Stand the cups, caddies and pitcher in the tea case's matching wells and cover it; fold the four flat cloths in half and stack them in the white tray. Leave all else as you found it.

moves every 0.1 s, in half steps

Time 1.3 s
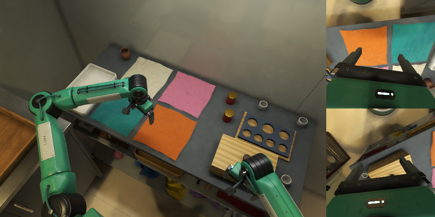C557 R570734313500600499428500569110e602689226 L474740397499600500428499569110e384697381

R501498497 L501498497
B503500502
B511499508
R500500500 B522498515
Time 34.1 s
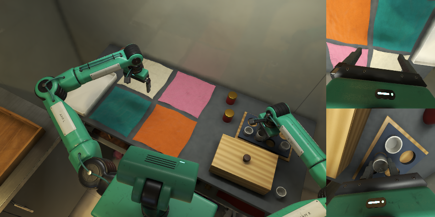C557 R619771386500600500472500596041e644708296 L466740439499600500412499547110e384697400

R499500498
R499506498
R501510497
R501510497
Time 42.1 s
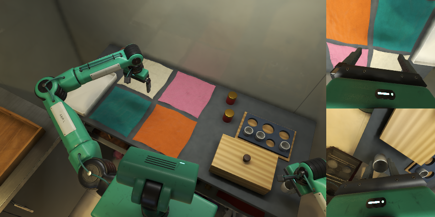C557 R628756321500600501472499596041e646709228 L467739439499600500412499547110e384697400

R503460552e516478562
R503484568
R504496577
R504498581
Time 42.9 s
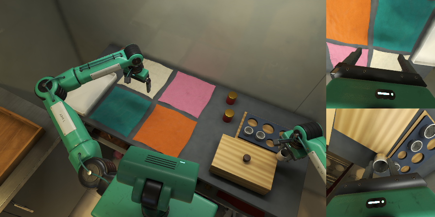C557 R631752355500600500472500596041e650703261 L467740439499600500412499547110e384697400

R505498579
R506498576
R505502574
R505512574
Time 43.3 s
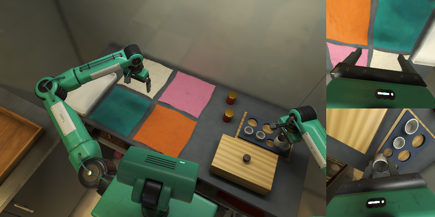C557 R632753372500600500472500596041e648701278 L467740439499600500412499547110e384697400

R503536556
R502558534
R503564512
R501556502
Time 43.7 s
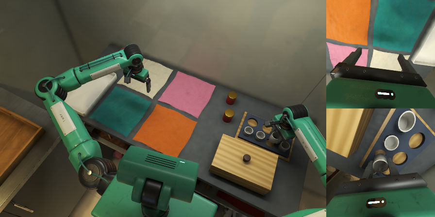C557 R633766379500600500472500596041e647706286 L467740439499600500412499547110e384697400

R499540498500500500500
R498524497
R500510496
hold
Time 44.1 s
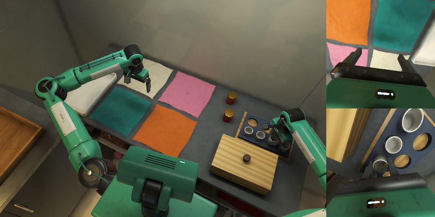C557 R632771379500600500472500596041e647709287 L466740439499600500412499547110e384697400

hold
hold
R499500498
hold
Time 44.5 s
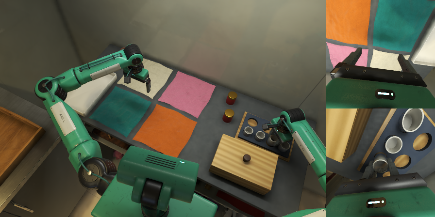C557 R632771379500600500472500596041e647709287 L466740439499600500412499547110e384697400

R499504498
R500506500
R500508500
R499510498
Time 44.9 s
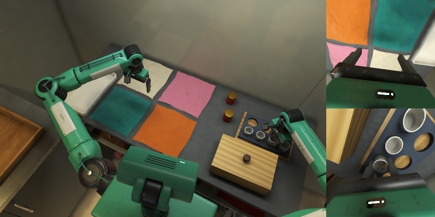C557 R632773379500600500472500596041e647709287 L467740439499600500412499547110e384697400

R499510498
R501510497
R501510497
R501508497e498498508
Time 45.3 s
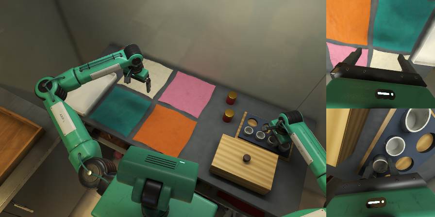C557 R633776379500600500472500596041e647711287 L467740439499600500412499547110e384697400

R499504498
R499500498
hold
hold
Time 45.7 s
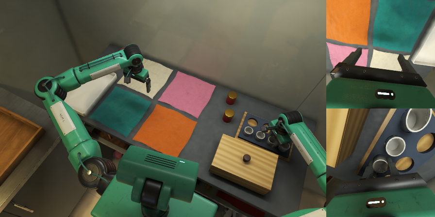C557 R632776379500600500472500596041e647710287 L466740439499600500412499547110e384697400

R499500498500500500516
R499498498
hold
hold
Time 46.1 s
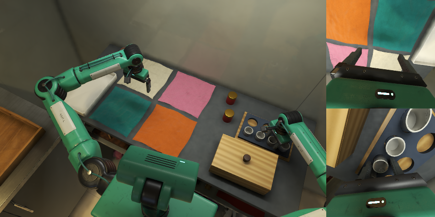C557 R632776379500600500472500596057e647710287 L466740439499600500412499547110e384697400

hold
R501488497
R501474497
R499456498
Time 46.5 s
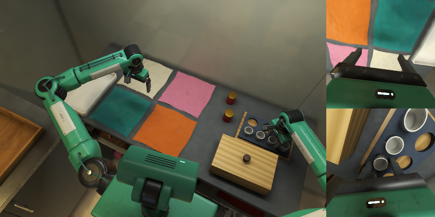C557 R633772379500600500472500596057e647709287 L467740439499600500412499547110e384697400

R494442501500498500500
R480444514503492498500
R465458528504484495503
R453476538505476492500
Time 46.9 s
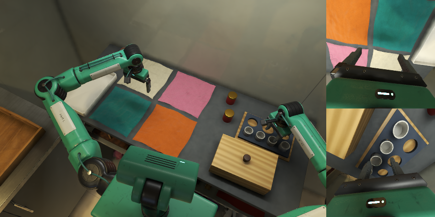C557 R627762384502600502463499593060e646705290 L466740439499600500412499547110e384697400

R443492545508472490505
R442498547508472490500
R442498547508472490500e476492554
R443496545507474491500
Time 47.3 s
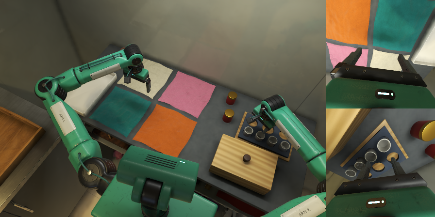C557 R614762394509599509444497583062e642703300 L466740439499600500412499547110e384697400

R445496544507474491504
R443496545509472492500
R442498544509472492500
R442496547508472490500
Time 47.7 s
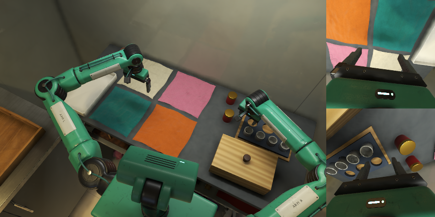C557 R602761405512598517427497569066e636703310 L466740439499600500412499547110e384697400

R440496548508472490503
R442498547507472491500
R445502544507474491500
R454518537508478493500
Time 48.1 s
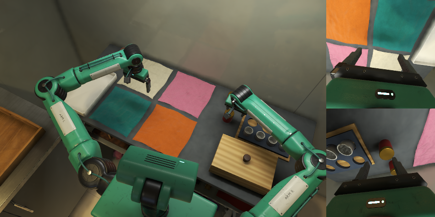C557 R589762416515596525415500552069e629702321 L466740439499600500412499547110e384697400

R466538525507484496500
R483554510503492498500
R497558502
R501544497
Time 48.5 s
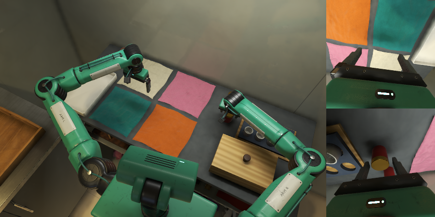C557 R586774419515595527412500548069e626708325 L466740439499600500412499547110e384697400

R501526497
R501510497
hold
hold
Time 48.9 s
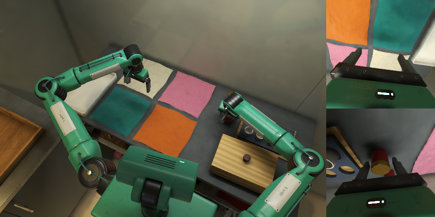C557 R586776419515595527412500548069e626710325 L466740439499600500412499547110e384697400

hold
hold
hold
R502498496
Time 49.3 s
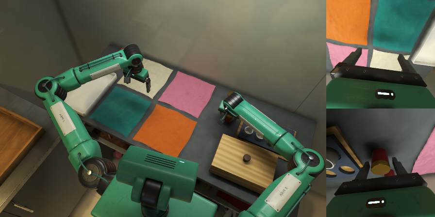C557 R586776419515595527412500548069e626710325 L466740439499600500412499547110e384697400

hold
hold
hold
R501498497500500500492
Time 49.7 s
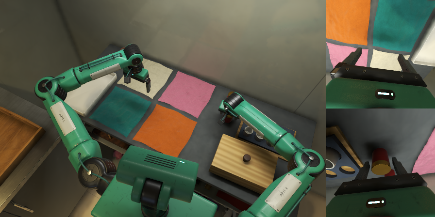C557 R586776418515595527412500548067e626710325 L466740439499600500412499547110e384697400

hold
R501498497500500500492
hold
R499498498500500500492
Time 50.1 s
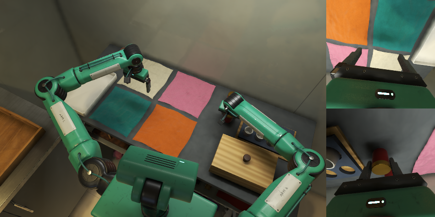C557 R586776418515595527412500548049e626710325 L466740439499600500412499547110e384697400

hold
R501498497
hold
R501498497500500500492
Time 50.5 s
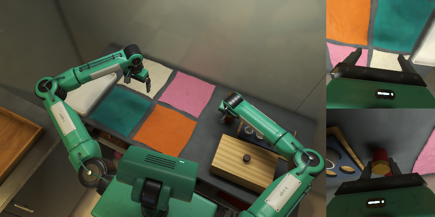C557 R586776418515595527412500548049e626710325 L466740439499600500412499547110e384697400

hold
hold
R501488497
R501476497e498484501
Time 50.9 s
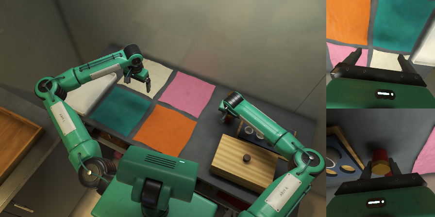C557 R586775418515595527412500548049e626710325 L466740439499600500412499547110e384697400

R501458497
R504442495
R519432489
R538434482
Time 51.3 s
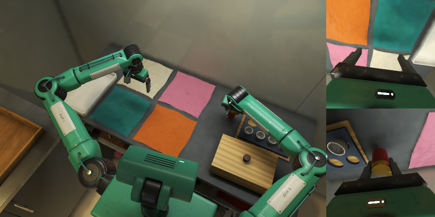C557 R589762417515595527412500548049e627703323 L466740439499600500412499547110e384697400

R559458474
R572482469
R580496466
R580498466
